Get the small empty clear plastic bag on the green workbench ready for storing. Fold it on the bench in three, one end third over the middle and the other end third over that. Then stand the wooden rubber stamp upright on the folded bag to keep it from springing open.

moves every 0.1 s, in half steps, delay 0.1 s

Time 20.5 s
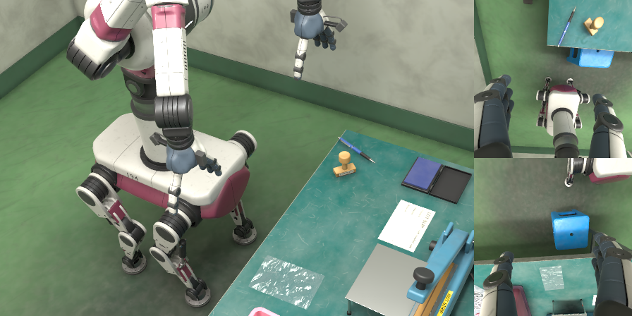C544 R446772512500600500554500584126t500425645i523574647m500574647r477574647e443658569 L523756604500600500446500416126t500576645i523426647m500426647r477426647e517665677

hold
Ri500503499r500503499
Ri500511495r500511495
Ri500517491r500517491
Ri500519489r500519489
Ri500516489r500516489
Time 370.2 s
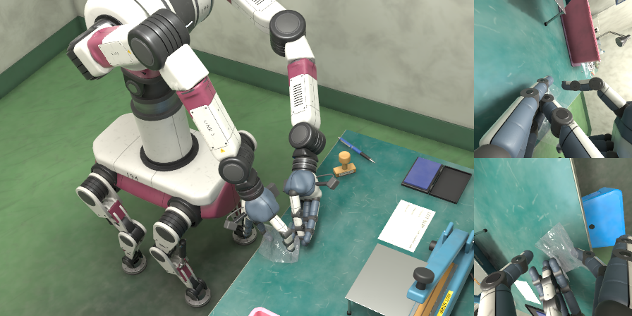C544 R492806496532592478440537571061t500458645i523599632m500537646r477602629e443682531 L504804500481546413445422471000t500478642i523491655m500466658r477491655e509748624

Rm500497500 Lm500523498
Lt500489493
R502500500500500498500m500499500 L500500500500498502500
R502500502496500496500 L502500498501496508500
R500498502491500493500m500500501 L506498497503492514500
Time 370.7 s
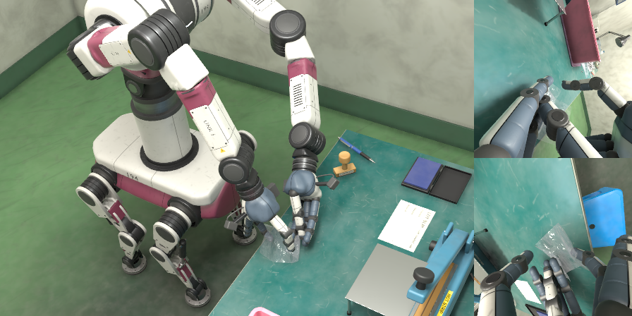C544 R493806495532592478440538571061t500458645i523599632m500536646r477602629e443682531 L504804500482545413446421470000t500476641i523491655m500464658r477491655e509748624

R498496504487500489500m500501501 L510498497502486524500
R496494504485500487500m500502501 L512498497503482530500
R496496504489500491500m500502500 L510498495505482533500t500490492
R498498502493500493500m500503500 L510496495505482533500m500524499
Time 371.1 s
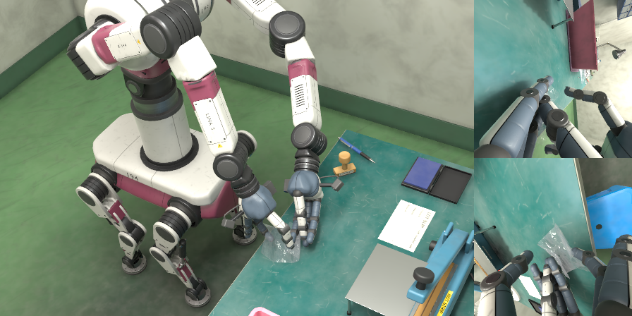C544 R492805496539587471443548567062t500458645i523600632m500537647r477602629e450682540 L506804499482544412462414464000t500476641i523491655m500464658r477491655e508749624

L510498497505482533500t500491492m500523499
L512500497505482535500t500490490
L512500497503484534500t500489489m500521499
L512502499503484534500
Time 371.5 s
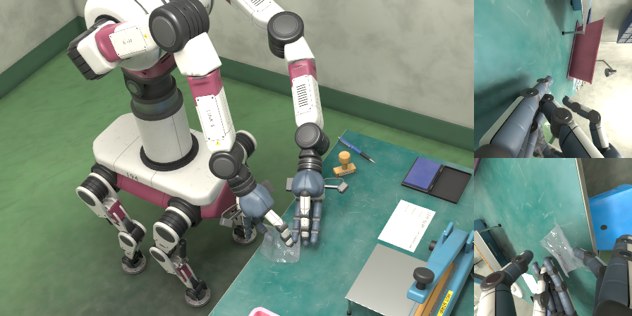C544 R492804496541585468445552565064t500458645i523600632m500540647r477602629e452682543 L508803498483543412489410458000t500479642i523491655m500466658r477491655e507749623

L512504501505484533500t500487487m500519499
L512502499505484533500m500518499
L510502499503484532500t500485486
L508504501503486530500t500487488m500517499
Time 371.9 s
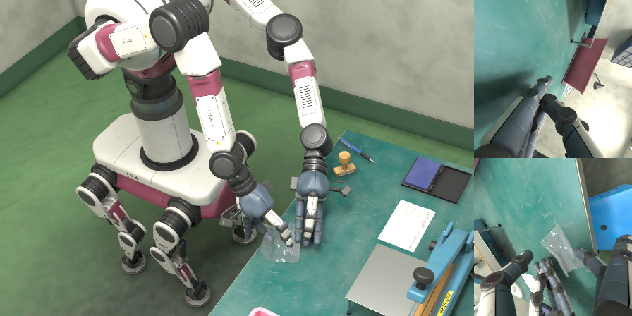C544 R492804496541585468445552565064t500458645i523600632m500540647r477602629e452682543 L511804498483542411517412455000t500480641i523491655m500467658r477491655e506750622

L506504501502490522500t500486487
L504502500501494512500t500488489m500516499
L502502500501498506500t500486488
Lm500515498
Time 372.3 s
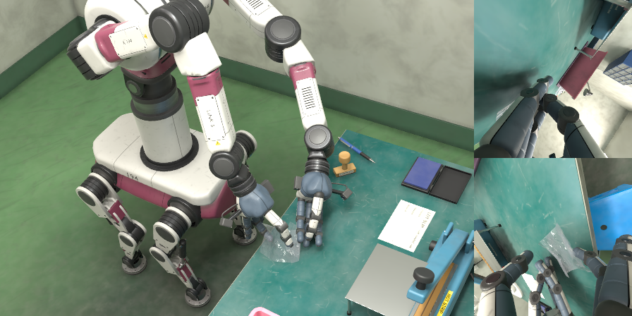C544 R492804496541585468445552565064t500458645i523600632m500540647r477602629e452682543 L512804498483541410535417456000t500481641i523491655m500468658r477491655e505751622

L500500500500500500500t500483486m500509499
Lt500487490m500514498
L500500500t500486488m500509498
Lt500486489m500513497
